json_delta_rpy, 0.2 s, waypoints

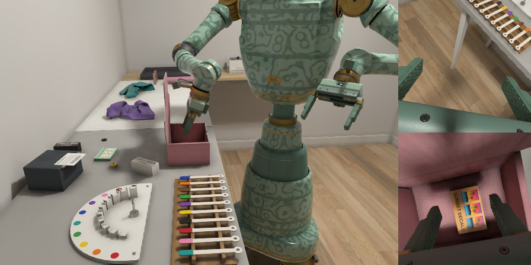R 504 -176 88, 23 -30 -92, -80 -60 0, 67. L 452 268 185, 75 -15 -64, -18 -98 2, 110. Base. Camera 1296 428 468, -76 -53 -37, -56 83 -2

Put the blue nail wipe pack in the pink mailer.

{"right": {"position": {"x": -15.4, "y": -13.2, "z": 30.6}, "rotation": {"roll": -2.3, "pitch": -3.7, "yaw": 0.3}, "grip": 0.69}, "left": {"position": {"x": -0.3, "y": -0.1, "z": 0.1}}, "base": {"forward": 0.2, "left": -0.2, "turn_left": 0.0}}
